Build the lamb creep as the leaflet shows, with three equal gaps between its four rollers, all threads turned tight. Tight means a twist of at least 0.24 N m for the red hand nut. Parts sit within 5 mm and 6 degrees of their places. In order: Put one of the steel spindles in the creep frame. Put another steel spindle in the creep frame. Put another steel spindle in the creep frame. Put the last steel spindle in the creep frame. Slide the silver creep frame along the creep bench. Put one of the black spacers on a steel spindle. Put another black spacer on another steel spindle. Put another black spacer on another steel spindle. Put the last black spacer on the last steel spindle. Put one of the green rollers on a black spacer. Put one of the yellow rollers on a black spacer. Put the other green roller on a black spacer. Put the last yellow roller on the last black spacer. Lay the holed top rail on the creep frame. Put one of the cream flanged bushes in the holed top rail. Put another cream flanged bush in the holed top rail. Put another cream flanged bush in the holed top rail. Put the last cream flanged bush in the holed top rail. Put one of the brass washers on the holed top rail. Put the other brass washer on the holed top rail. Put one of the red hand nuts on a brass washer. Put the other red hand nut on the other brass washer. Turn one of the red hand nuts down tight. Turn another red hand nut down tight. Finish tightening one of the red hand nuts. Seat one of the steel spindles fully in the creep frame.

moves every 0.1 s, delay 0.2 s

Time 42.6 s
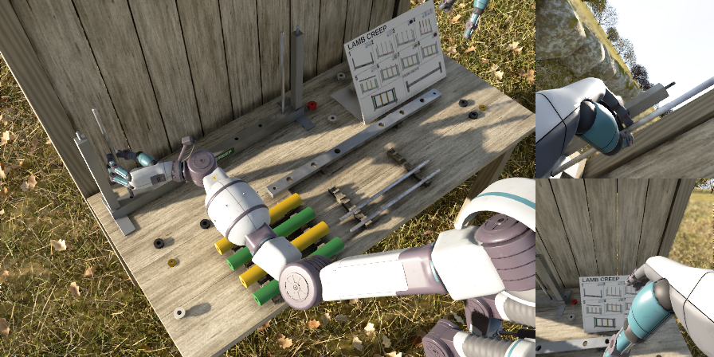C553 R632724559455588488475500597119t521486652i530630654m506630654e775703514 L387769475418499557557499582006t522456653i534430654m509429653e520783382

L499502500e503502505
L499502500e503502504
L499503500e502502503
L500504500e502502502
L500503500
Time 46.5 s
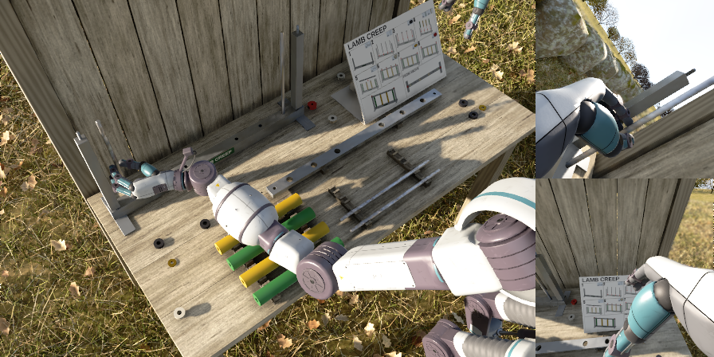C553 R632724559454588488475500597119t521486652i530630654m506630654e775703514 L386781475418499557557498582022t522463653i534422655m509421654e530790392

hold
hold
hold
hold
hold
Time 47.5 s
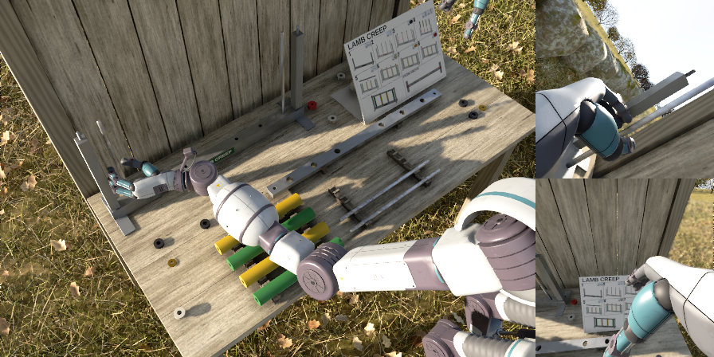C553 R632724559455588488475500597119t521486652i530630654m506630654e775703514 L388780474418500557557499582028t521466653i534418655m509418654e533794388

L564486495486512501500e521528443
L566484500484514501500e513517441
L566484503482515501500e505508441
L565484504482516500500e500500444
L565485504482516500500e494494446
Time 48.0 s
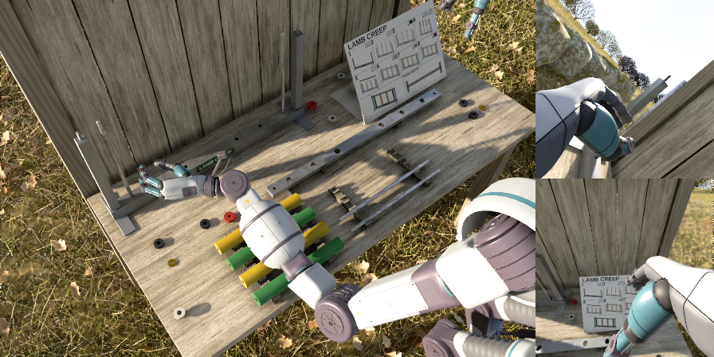C553 R632724559454588488475500597119t521486652i530630654m506630654e775703514 L419776471429514569571516569028t521466653i534418655m509418655e542805361

L565484504483516500500e489487450
L566488504482516500500e486483454
L566488504482516500500e483479460
L566492504482516500500e482477466
L566495505482516500500e481476472
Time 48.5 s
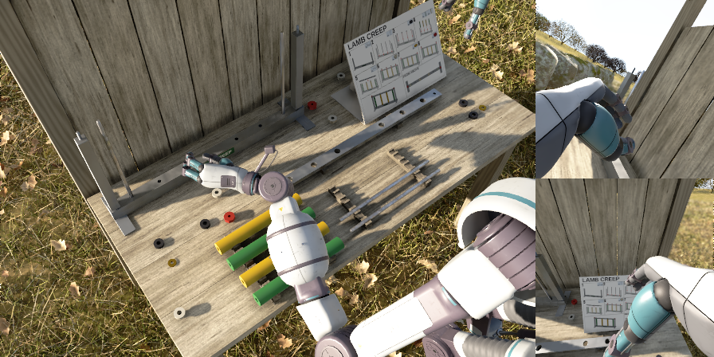C553 R632724559454588488475500597119t521486652i530630654m506630654e775703514 L454770473449538577585534540028t521466653i534418655m509418655e538800338

L565499505481516499500e481477479
L565502505481516499500e481479486
L565505505482516499500e483482493
L566508506482516499500e485485500
L565511506482515499500e487489507
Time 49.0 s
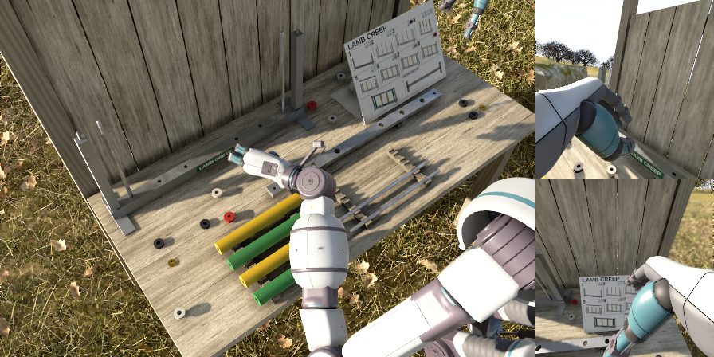C553 R632724559455588488475500597119t521486652i530630654m506630654e775703514 L489770475469562572591541504028t521466653i534418655m509418655e530790328

L564515506482515500500e490494514
L563518506482515500500e493499519
L562520507482515499500e496503524
L562523507482514499500e499506529
L562526507483514499500e502510532
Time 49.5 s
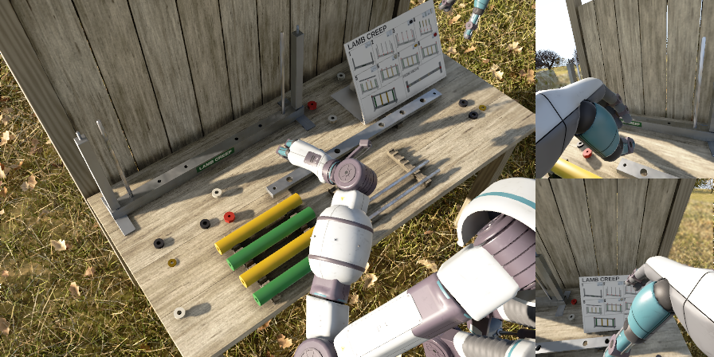C553 R632724559455588488475500597119t521486652i530630654m506630654e775703514 L523778477485582555587537468028t521466653i534418655m509418655e526789336

L561527507483514499500e505512535
L561527507483514499500e508514538
L561527507483514499500e511514542
L561528507483514499500e515515543
L561528507483514499500e518515545
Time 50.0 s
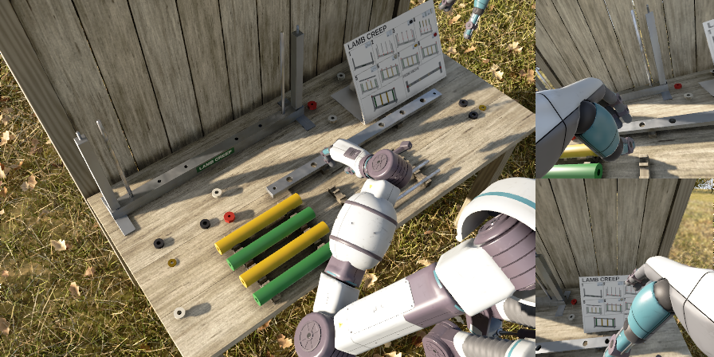C553 R632724559455588488475500597119t521486652i530630654m506630654e775703514 L559794480497596527574521436028t521466653i534418655m509418655e530795354

L560528507484513500500e520514545
L549529506487511500500e519512534
L535529504490508499500e516510519
L519526502494504499500e510507504
L507521501e505504496
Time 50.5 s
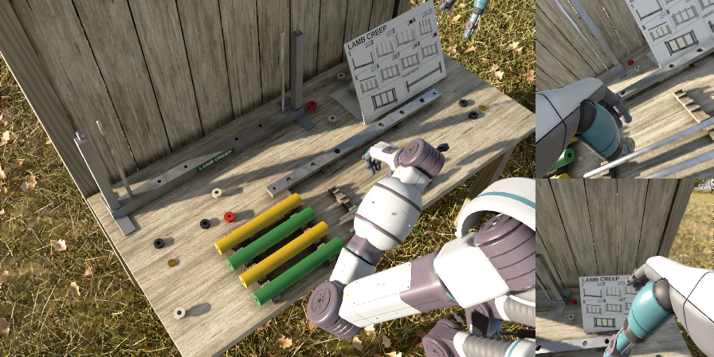C553 R633724560455588488475500597119t521486652i530630654m506630654e775703514 L584807482499600504560504420028t521466653i534418655m509418655e539802373

L501512500e501502493
Le500502496
hold
hold
L500506500t500499500i500501500m500501500
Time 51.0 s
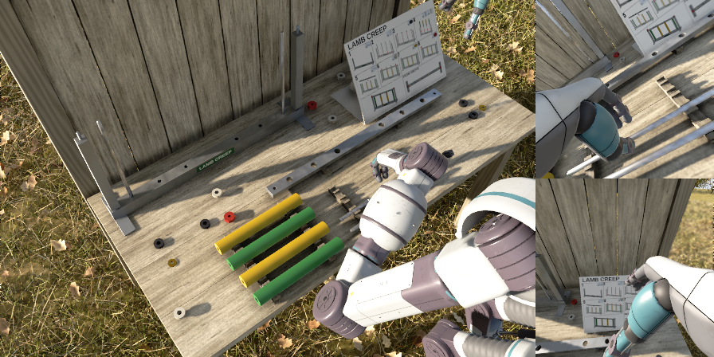C553 R632724559455588488475500597119t521486652i530630654m506630654e775703514 L587815482500600500558500419028t521466653i534418655m509418655e540803372

L499513500t500497500i499502500
L499522499t501492499i499504499m500504499
L500525499t500499500i500501500m500501500
L500522499500501500500i500499500
L500513500
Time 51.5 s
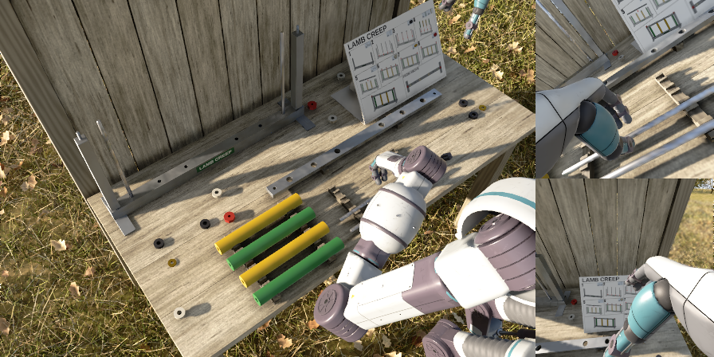C553 R632724559454588488475500597119t521486652i530630654m506630654e775703514 L587821482500600500558500419021t522462653i533421654m509420654e542805368

L500507500i500499500e498498497
L500504500
hold
hold
Lt500501500
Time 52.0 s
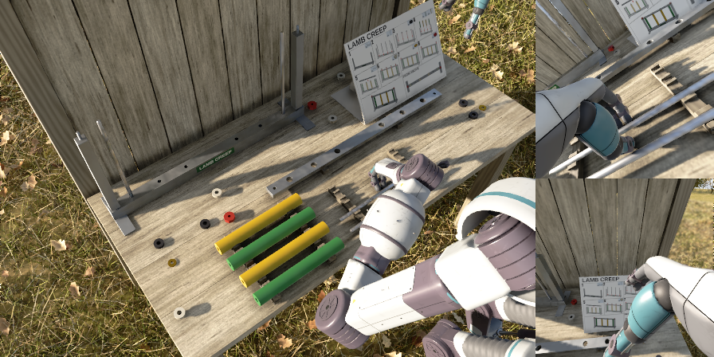C553 R632724559454588488475500597119t521486652i530630654m506630654e775703514 L587826482500600500558500418025t522465653i533419654m509420654e542804366

hold
Lt500499500i500501500m500502500
L499497500t500496500i500505500m500505500
L499494500
L499494500t500496500i500505500m500505500
L500497500t500497500i500505500m500505500
Lt500497500i500505500m500505500
Lt500497500i500505500m500505500
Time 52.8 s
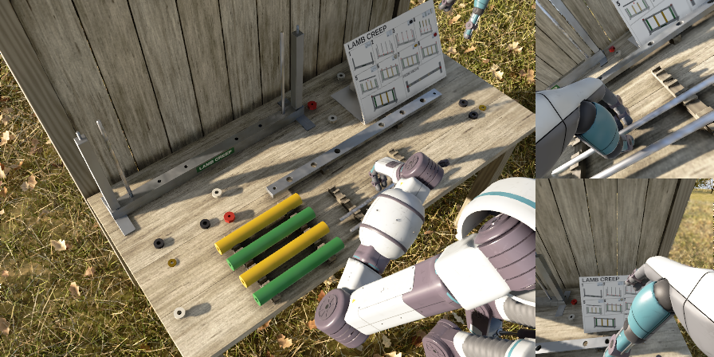C553 R632724559454588488475500597119t521486652i530630654m506630654e775703514 L587824482500600501558500418015t522460653i533425655m509425655e541804366

Lt500497500i500505500m500501500
Lt500501500i500501499m500501499
Lt500497499i499502499m499503498
Lt500493498i499503498m499505498
Lt500491497i499505498
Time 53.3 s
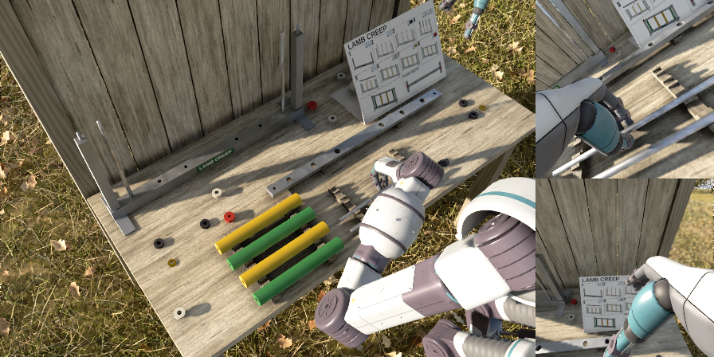C553 R632724559454588488475500597119t521486652i530630654m506630654e775703514 L587824482500600501558501418010t522459653i534429655m509429655e541804367

hold
Lt501490497i499506498m500506497
L500498500t502484495i499509497m500509496
L500495500t502483495m499510496
L499485500i498509497
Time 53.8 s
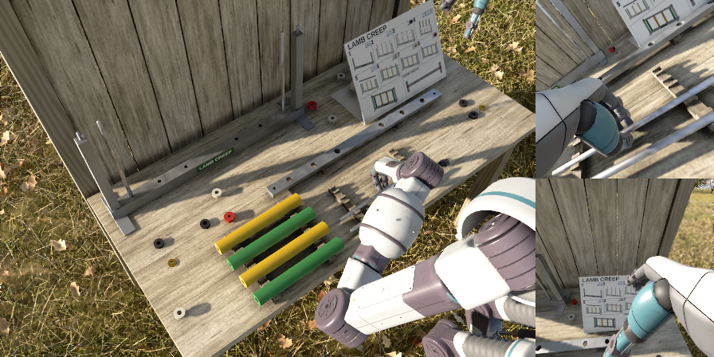C553 R632724559454588488475500597119t521486652i530630654m506630654e775703514 L587824482500600501558501418007t522457652i533429654m509429654e541804367

L497472500501500499500t502483494i498509497
L486457503504499495500e487490506
L473447506507499492500e479484499
L458447509510498488500e475481484
L450453511512498485500e476481472
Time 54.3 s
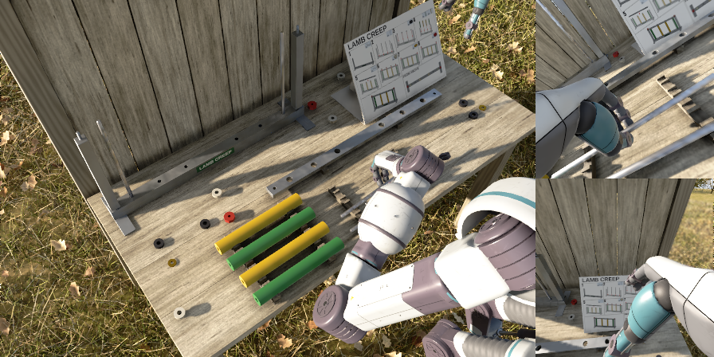C553 R633724559454588488475500597119t521486652i530630654m506630654e775703514 L584811483504600504558501419006t522457652i534429654m509430654e536801368

L444460511514498483500e478482464
L443461511515498483500e481483464
L442463512515498483500e485485466
L442464513515498483500e489487472
L440468513516497482500e494491475
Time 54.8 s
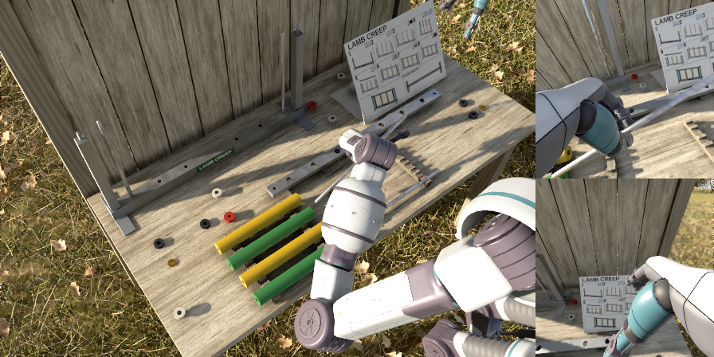C553 R632724559454588488475500597119t521486652i530630654m506630654e775703514 L556786490533590529561503421006t522457652i534430654m509430655e526791353

L439470513516497482500
L437474513517497481500
L437478514517497481500
L436482515517497480500
L436484516517497480500
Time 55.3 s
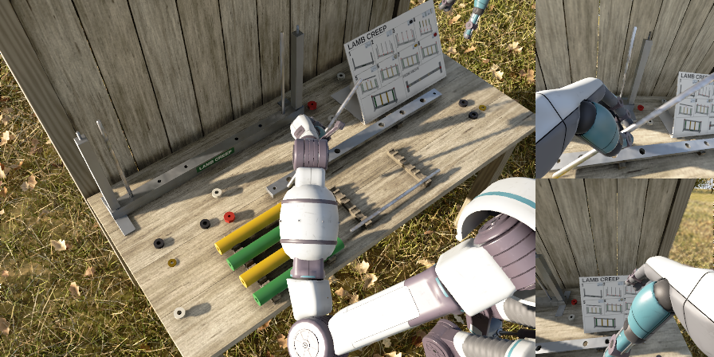C553 R632724559454588488475500597119t521486652i530630654m506630654e775703514 L529771497555567550565504424006t522457652i534430654m508430655e524788345

L435489516517496480500
L435492517517496480500e514517533
L437494520517497481500e514516544
L440496525515497483500
L443498533512497486500
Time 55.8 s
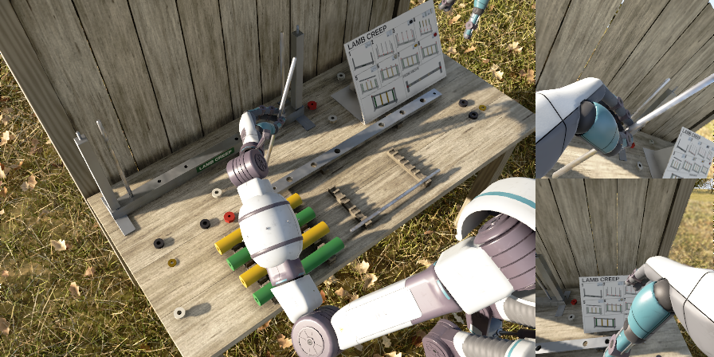C553 R632724559455588488475500597119t521486652i530630654m506630654e775703514 L495762506570526567569502428006t522457652i534430654m508430655e528794359

L449500539509498489500
L461502539505499494500
L473503535502499498500
L482502526
L490500518
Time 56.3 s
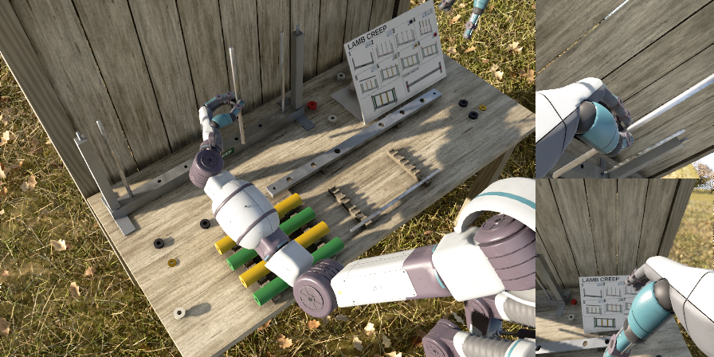C553 R632724560455588488475500597119t521486652i530630654m506630654e775703514 L467760524571499571571501429006t522457652i534430654m508430655e527788388

L496499509
hold
hold
hold
hold
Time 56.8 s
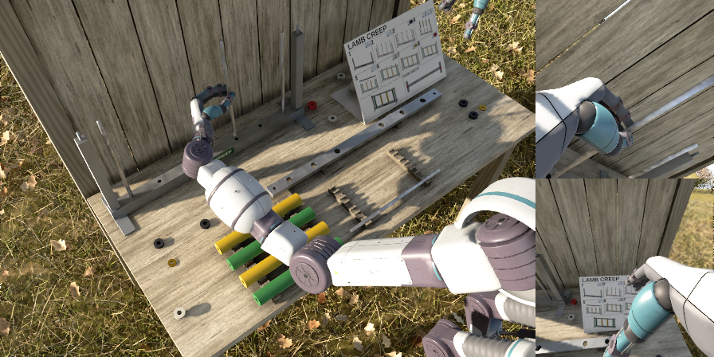C553 R632724559455588488475500597119t521486652i530630654m506630654e775703514 L464761529570500571571502430006t522457652i534430654m508430655e526785394

L501505505t501483495
L501511509
L502513510500500501500
L502512507
L501509503
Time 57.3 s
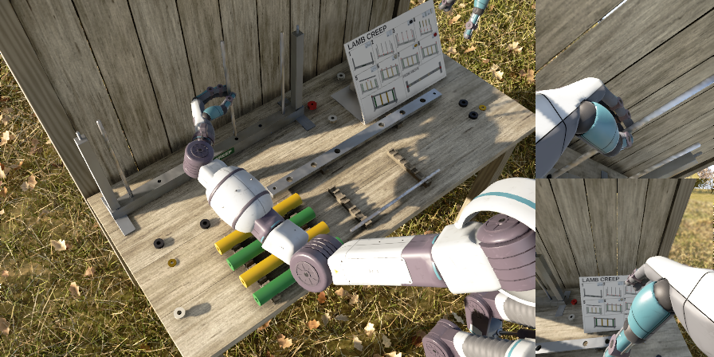C553 R632724559455588488475500597119t521486652i530630654m506630654e775703514 L464764532570500571571502430006t521457653i534430654m508430655e527784396

L500506500
hold
hold
hold
hold
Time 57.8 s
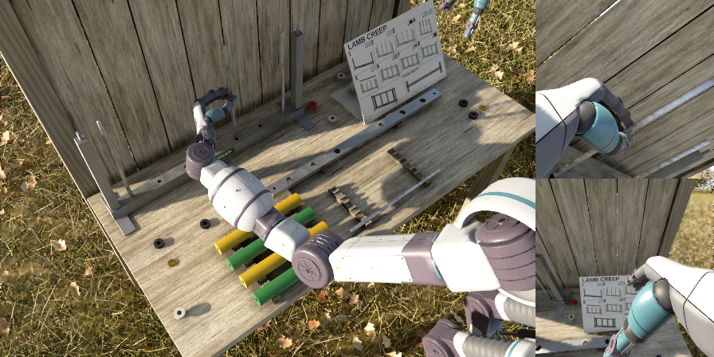C553 R632724559455588488475500597119t521486652i530630654m506630654e775703514 L464767533570500571571502430006t521457653i534430654m508430655e528785397

L501501499
L501502498
L501502498
L501501498
L501502500t502482494i498509497
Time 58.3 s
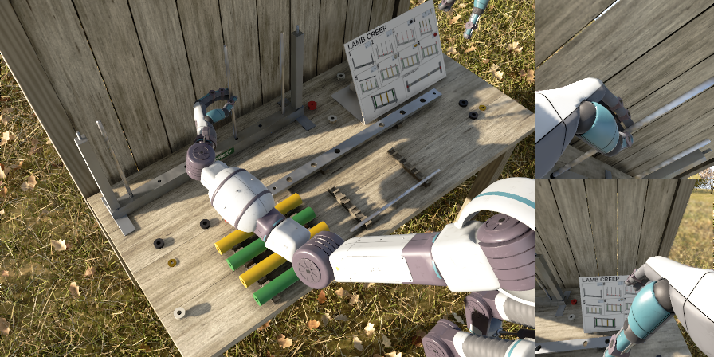C553 R632724559455588488475500597119t521486652i530630654m506630654e775703514 L464768532570501571571502430006t521457653i534430654m508430655e528785397

L501502501
L501502502
L500502502
L500502503
L501502502
